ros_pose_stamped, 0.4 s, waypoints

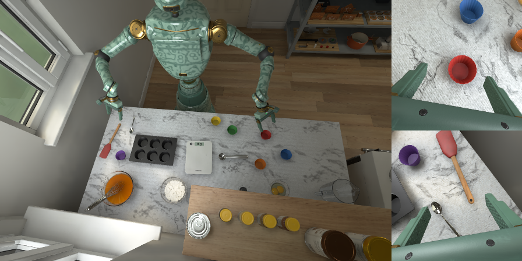R 518 -394 1013, 47 -19 -86, -37 -93 0, 91. L 481 583 959, 44 39 -81, 68 -73 2, 94. Base. Camera 1008 290 2055, -38 -12 -92, -12 99 -8
right_pose: {position: {x: 0.5185, y: -0.3944, z: 1.0125}, orientation: {x: 0.948, y: -0.183, z: 0.255, w: 0.050}}
right_gripper: {position: 0.0910}
left_pose: {position: {x: 0.4805, y: 0.5828, z: 0.9591}, orientation: {x: -0.883, y: -0.351, z: -0.291, w: 0.105}}
left_gripper: {position: 0.0940}
base: {forward: 0.0000, left: 0.0000, turn_left: 0.000}

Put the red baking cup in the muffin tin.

right_pose: {position: {x: 0.5182, y: -0.3938, z: 1.0128}, orientation: {x: 0.948, y: -0.182, z: 0.256, w: 0.048}}
left_pose: {position: {x: 0.4815, y: 0.5881, z: 0.9587}, orientation: {x: -0.881, y: -0.357, z: -0.288, w: 0.113}}
base: {forward: 0.0000, left: -0.0002, turn_left: 0.000}
